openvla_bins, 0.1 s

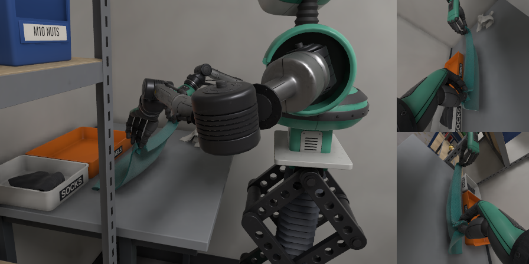R -91 -50 1236, -31 89 33, -57 10 -81, 0, tips 13 42 124, 21 55 127, 4 58 125, -13 49 122, -28 51 110. L -162 36 929, -31 89 33, 17 39 -90, 1, tips 13 -44 123, 21 -59 125, 3 -60 126, -12 -54 122, -28 -56 109. Base. Camera 470, 5 -96 -29

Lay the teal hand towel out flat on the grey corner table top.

138 139 128 129 122 124 0 128 128 128 128 128 128 128 128 128 128 128 128 128 128 128 139 139 128 125 134 128 0 128 128 128 128 128 128 128 128 128 128 128 128 128 128 128 128 128 128
